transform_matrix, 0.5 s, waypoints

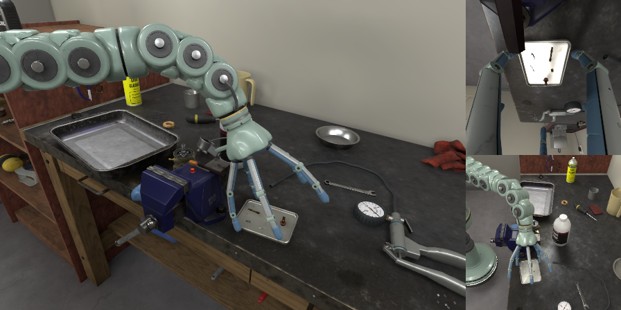R 359 -691 59, -13 -51 -85, 40 -81 43, 182, tips 0 -101 191, 95 -31 191, 59 81 192, -59 81 192, -95 -31 192. Camera -115 -677 456, 84 16 -51, 21 -98 3
matrix: 0.905 0.405 -0.128 0.359 0.289 -0.809 -0.512 -0.691 -0.311 0.427 -0.849 0.059; gripper: 0.182; thumb: 0.000 -0.101 0.191; index: 0.095 -0.031 0.191; middle: 0.059 0.081 0.192; ring: -0.059 0.081 0.192; little: -0.095 -0.031 0.192

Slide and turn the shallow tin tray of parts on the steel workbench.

matrix: 0.906 0.404 -0.129 0.359 0.287 -0.809 -0.513 -0.692 -0.311 0.428 -0.848 0.053; thumb: 0.000 -0.101 0.192; middle: 0.059 0.080 0.192; ring: -0.059 0.080 0.192
